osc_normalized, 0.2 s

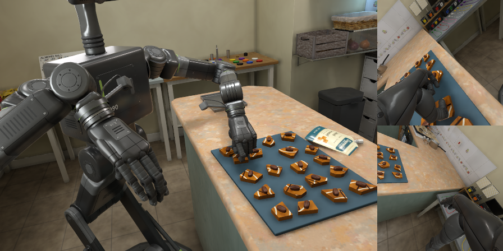R 401 -268 1132, 0 0 -100, 100 0 0, 96, tips 15 -12 123, 21 106 124, 4 106 125, -13 107 122, -28 104 102. L 397 160 948, 0 0 -100, -70 71 0, 18, tips 17 -24 106, 17 -70 108, 6 -43 74, -10 -40 66, -21 -39 59. Base. Camera 773 -568 1458, -56 72 -42, 81 57 -10

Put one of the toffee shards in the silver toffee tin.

[0.000, 0.000, 0.000, 0.000, 0.000, 0.000, -1.00, 0.000, 0.000, 0.000, 0.000, 0.000, 0.000, 0.000, 0.000, 0.000, 0.000, 0.000, 0.000, 0.000, 0.000, 0.000, -0.006, 0.019, 0.008, 0.000, 0.000, 0.000, 0.63, 0.000, 0.000, 0.000, 0.000, 0.000, 0.000, 0.000, 0.000, 0.000, 0.000, 0.000, 0.000, 0.000, 0.000, 0.000, 0.000, 0.000, 0.000]
